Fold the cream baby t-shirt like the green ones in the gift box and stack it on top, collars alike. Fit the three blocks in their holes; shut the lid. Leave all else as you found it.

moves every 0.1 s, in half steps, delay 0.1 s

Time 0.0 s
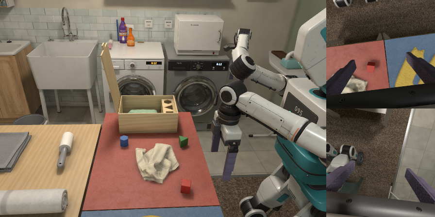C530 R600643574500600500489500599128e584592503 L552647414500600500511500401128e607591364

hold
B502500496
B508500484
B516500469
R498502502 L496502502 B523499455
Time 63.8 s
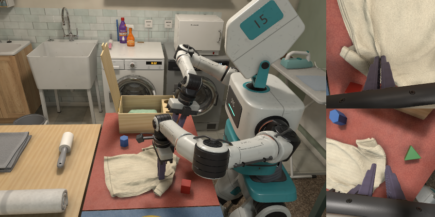C530 R514668482474597495590526534023e526599560 L503692442500600500471500596004e534607375

R504498496504480500500 L500496502502502494500
R506498496506478500500 L500492502502502494500
R506498496504476500500 L500490500504500494500
R506498494504472500500 L500490500502500494500
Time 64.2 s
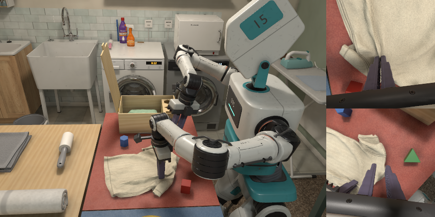C530 R515667481475597494584524549023e526599560 L503691442505600502472500596004e533608375

R506498494506470500500 L500490500502500494500
R508500493506470500500 L498490500504500494500
R508500493506468500500 L500490500503500492500
R508498493506466500500 L500488500501500492500
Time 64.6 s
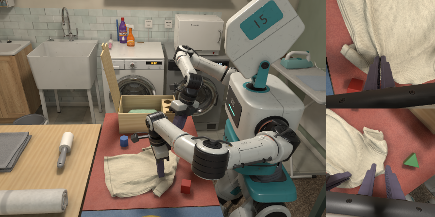C530 R516667479477597492570522568023e525600559 L503689442510599504472499596004e533608375

R508498493506464500500 L500488502501500492500
R508498493508464499500 L498488500501500492500
R508498493508464499500 L498488500503500490500
R508498493508464497500 L500486500503500490500
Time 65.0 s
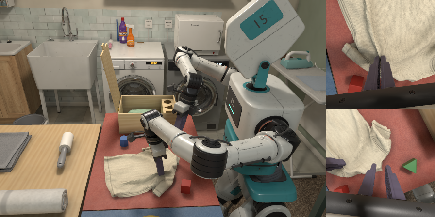C530 R518667478480598492549517585023e525601559 L503686442516599505472500596004e533608376

R508500495506464500500 L500486500503500492500
R508498493506464500500 L500486500501502492500
R508498493506466500500e499496492 L500488500501502492500
R508498493506466500500 L500488500501500492500
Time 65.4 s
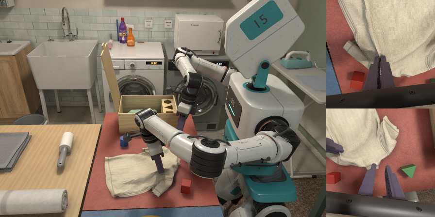C530 R520666477483598492524512596023e524602557 L503683442523597507473500596004e532608377

R508498493506466500500 L500488500503500492500
R508498493506468500500 L500490502503500492500
R508500495506470500500 L498490500501500492500
R506500496506474500500 L500490500502500494500
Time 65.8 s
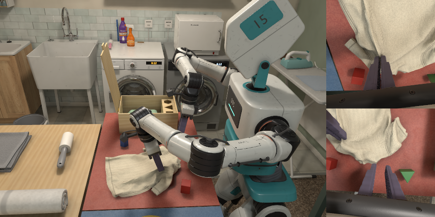C530 R521666475485599492499508600023e524601556 L503680442529595509472499596004e531609379

R506498496506476500500 L500490502502500494500
R506498496504476500500 L500492500502500494500
R504500498504478500500 L500494500502500494500
R504500498504482500500 L500494500
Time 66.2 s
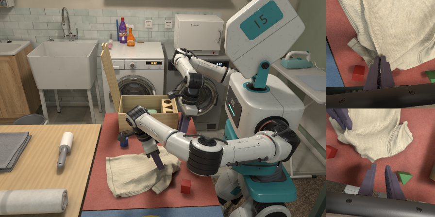C530 R522666474487599493480504598023e523602554 L503678442534594510472500596004e531609380

R504498496502486500500 L500494500500500496500
R502498498500492500500 L500496500500500498500
hold
hold
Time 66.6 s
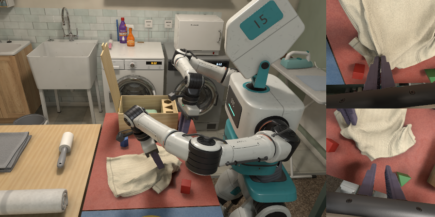C530 R523665474487599493472503596023e523602553 L503677442536593510472500596004e530609381

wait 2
L496502498
L492504495
L488508495
L488508495
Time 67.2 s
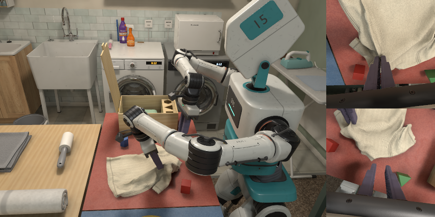C530 R523665474487599493472503596023e523602553 L502678442536593511472500596004e530609381

L485508493
L483510493
L481512493
L479512492
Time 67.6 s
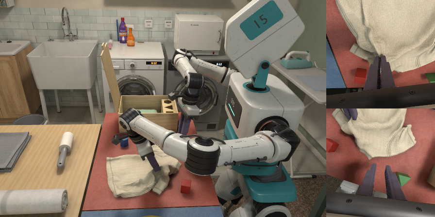C530 R523665474487599493472503596023e523602553 L498680440536593510472500596004e529611382

L477512492500500502500
L477512492498500506500
L477512492497500508500
L477510494497500508500
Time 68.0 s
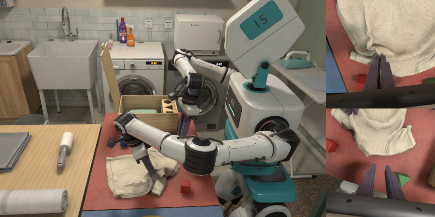C530 R523665474487599493472503596023e523602553 L494682438534593510472500596004e528612384

L479510494498500506500
L479510494498500506500
L481510493498500506500
L483510493498500506500
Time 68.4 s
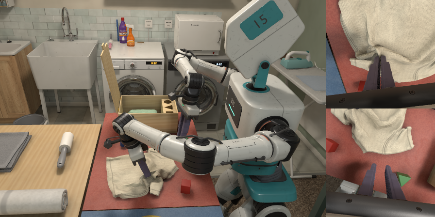C530 R523665474487599493472503596023e523602553 L489685437529595509472500596004e528613385

L486508495498500506500
L490506497
L494502498498500502500
hold
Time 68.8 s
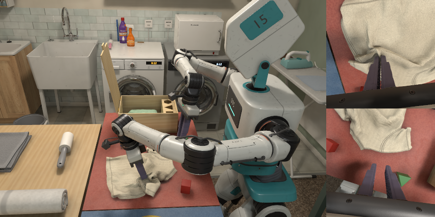C530 R523665474487599493472503596023e523602553 L486686436526596508472500596004e527613385

L500500500500500502500
hold
hold
L500500500500500500531
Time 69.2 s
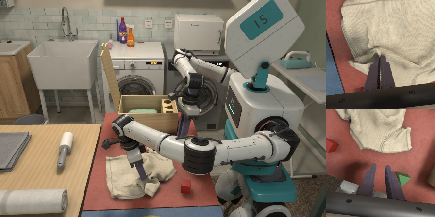C530 R523665474487599493472503596023e523602553 L486686436525597507472500596004e528613385

hold
L500500500
hold
hold
hold
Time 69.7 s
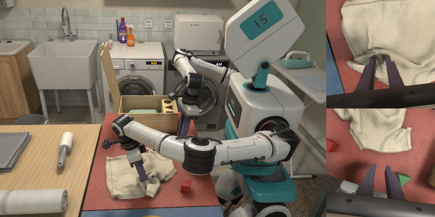C530 R523665474487599493472503596023e523602553 L486686436525597507472500596034e528613385

hold
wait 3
L498482500500500502500
L496466498498498504500
L498458496496498506500
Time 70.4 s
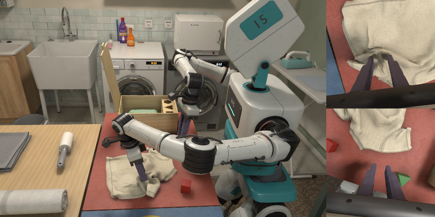C530 R523665474487599493472503596023e523602553 L485684436524597507472500596035e528612384

L498456494497496508500
L499458492496486506500
L501462490494478506500e515468487
L505464488494476506500
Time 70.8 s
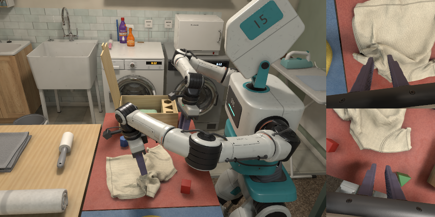C530 R523665474487599493472503596023e523602553 L485675434518598506465501594035e530607382

L509466483494474504500
R500500500 L510470479494474504500
L512476477494476504500
L514482479494478504500
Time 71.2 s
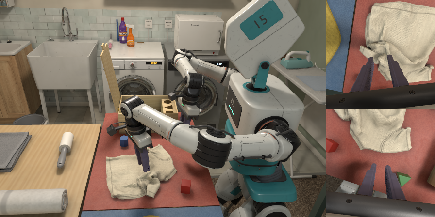C530 R523665474487599493472503596023e523602553 L487668430513599504447503585035e534601378

L514488479496480504500
L512494479496484504500
L511498483496486502500
L507500491
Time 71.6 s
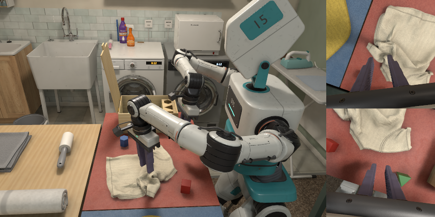C530 R523665474487599493472503596023e523602553 L490665426508600503436503576035e538598373

hold
hold
R484500499500500502513 L496500498500502502500
R466500497 L490500495498506504500
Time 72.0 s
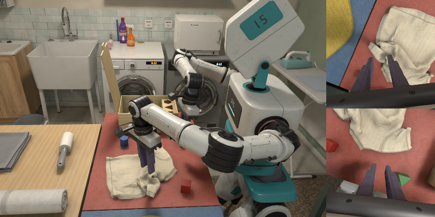C530 R523665474487599493472503596023e523602553 L491665425508600502434504575035e539598372

R456500496500500504500 L483500493496508506500
R449502494500500506500 L481502493497508508500
R441502495499500508500 L481504491497510510500
R435502493499500508500 L479504490497512510500
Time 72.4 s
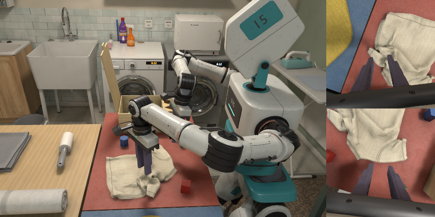C530 R512666473484598494472502596036e522603552 L487666424503600500438502579035e539598372

R431502493499500508500e497502492 L477504490497512510500
R427504492499500508500e497500492 L475506490497512512500
R423506492497500510500 L475508490495512512500
R421506492497500510500 L473510490495514512500
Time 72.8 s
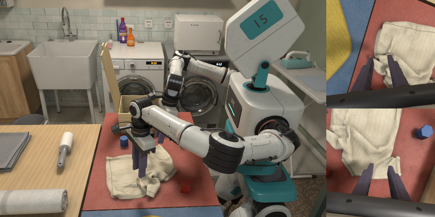C530 R497666471478597493472501596036e522604551 L482667421494600497446499584035e540598371

R421506492499500510500 L473512490495514512500
R421508490499500510500 L473512490495514514500
R423510490499500510500 L473512490495514514500
R425514494497500510500 L473514490495514514500
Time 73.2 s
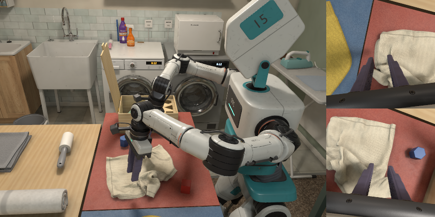C530 R479668469472596491472500596036e520607547 L476669419484599495456498590035e540599370

R429520494497500508500 L475518490495512512500
R433526493499500508500 L477522490493510513500
R437530493499500508500 L477526492493510513500
R441532495499500508500 L479528494495510510500
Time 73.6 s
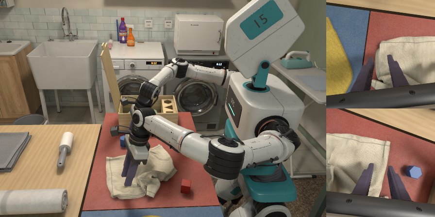C530 R464673468467594490471500596036e519611543 L471674417474596492464498593035e540601369

R450530496498500506500 L481528493495508510500
R456528497498500506500 L483526493495508510500
R462524497498500506500 L486522495497506508500
R470520498 L490518497496504506500
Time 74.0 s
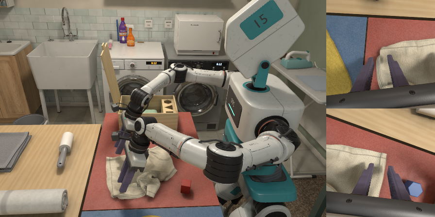C530 R453680467463592489471500596036e518615538 L467680416466594490471500596035e540604368

R482512497 L494510498
R494504498500500502500 L498504500500502500500
hold
hold
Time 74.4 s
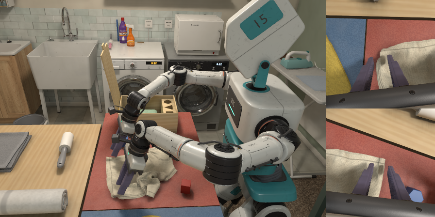C530 R450682466461592489471499596036e518617536 L466682415465593490472500596035e539605368

hold
R500504500 L500504500
R500508500 L498510498
R500512500 L498512498
R500512500 L498512500500500502500
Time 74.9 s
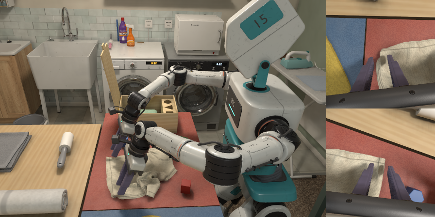C530 R450683466461592489472499596036e518618536 L465683415465593490472500596035e539606368

R500512500 L500510500
R500512500 L500510500
R500512502498502500500 L498512500e498496504
R498510502 L498512500e498496504
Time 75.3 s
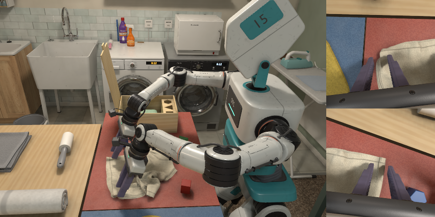C530 R450685466461592489472499596036e518619536 L465685415464593490472500596035e539607368

R498510500 L498510498e498502502
R500510498 L500512498e498506500
R500512500 L500512500
R500512500 L500510500
